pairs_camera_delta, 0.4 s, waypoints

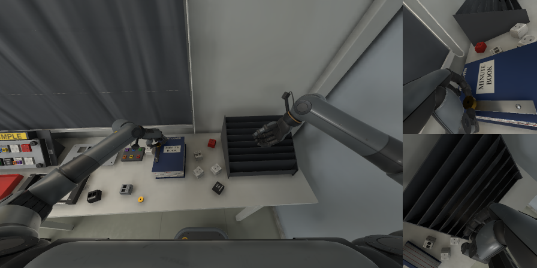R 249 11 600, -87 34 36, 50 54 68, 13, tips 17 32 123, 25 62 125, 6 61 125, -14 62 121. L -240 61 756, -1 64 77, -80 45 -39, 9, tips 18 -28 107, 25 -62 109, 6 -45 63, -13 -42 57. Base. Head 0 50. Camera 722, 0 -64 -77

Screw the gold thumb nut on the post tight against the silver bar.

R: position x=+0 y=+0 z=+0 rotation rx=+0.1 ry=+0.0 rz=+0.0 grip=+1 thumb thumb_x=+0 thumb_y=+0 thumb_z=+0 index index_x=+0 index_y=+0 index_z=+0 middle middle_x=+0 middle_y=+0 middle_z=+0 ring ring_x=+0 ring_y=+0 ring_z=+0 | L: position x=+2 y=+0 z=+1 rotation rx=-0.1 ry=+13.9 rz=+16.6 grip=-9 thumb thumb_x=+0 thumb_y=-4 thumb_z=-2 index index_x=-1 index_y=+7 index_z=-3 middle middle_x=+0 middle_y=+0 middle_z=+0 ring ring_x=+0 ring_y=+1 ring_z=+0 | base forward=+0 left=+0 turn_left=+0.0
